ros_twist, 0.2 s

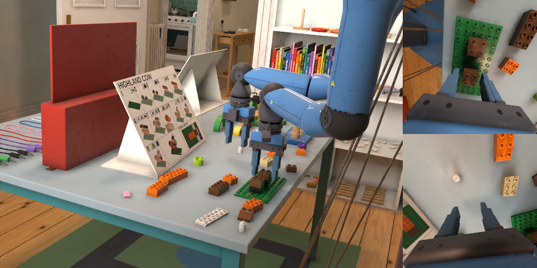R 481 -180 62, 0 0 -100, -99 11 0, 49. L 318 -13 43, 0 0 -100, 100 4 0, 49. Base. Camera -66 1207 520, 42 -86 -29, -89 -46 7

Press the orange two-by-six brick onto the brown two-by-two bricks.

right_twist: {linear: {x: 0.000, y: 0.000, z: 0.000}, angular: {x: 0.00, y: 0.00, z: 0.00}}
right_gripper: {position: 0.049}
left_twist: {linear: {x: 0.000, y: 0.000, z: 0.000}, angular: {x: 0.00, y: 0.00, z: 0.00}}
left_gripper: {position: 0.049}
cmd_vel: {linear: {x: 0.000, y: 0.000}, angular: {z: 0.00}}
